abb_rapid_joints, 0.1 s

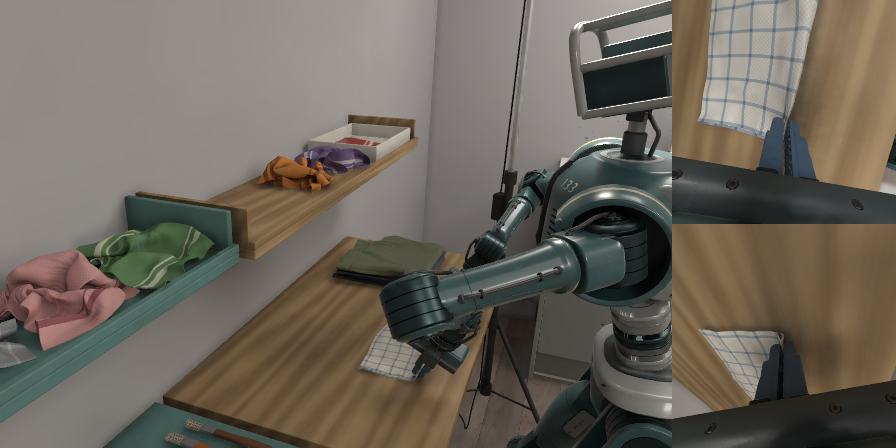R joints 56 57 -98 129 28 -56 -5, 361 -150 821, 40 26 -88, -91 1 -42, 2. L joints 79 40 -123 127 -156 56 20, 357 91 822, 40 -27 -87, -91 1 -42, 4. Torso joints 425. Base. Camera 116 1093 1509, 38 -86 -33, -91 -40 1
T_ROB_R: MoveAbsJ [56.5,57.4,-98.2,128.6,27.6,-55.9,-4.6], vmax, fine, tool0;
T_ROB_R: g_MoveTo 2.2;
T_ROB_L: MoveAbsJ [78.9,39.8,-123.2,127.2,-155.5,55.8,19.7], vmax, fine, tool0;
T_ROB_L: g_MoveTo 4.5;
Set_torso [424.5];
Set_base [0.0,0.0,0.0];

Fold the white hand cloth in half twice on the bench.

T_ROB_R: MoveAbsJ [56.4,57.4,-98.2,128.6,27.5,-55.9,-4.6], vmax, fine, tool0;
T_ROB_R: g_MoveTo 0.0;
T_ROB_L: MoveAbsJ [79.1,39.7,-123.0,127.5,-155.2,56.1,19.7], vmax, fine, tool0;
T_ROB_L: g_MoveTo 16.5;
Set_base [0.0,-0.2,0.0];
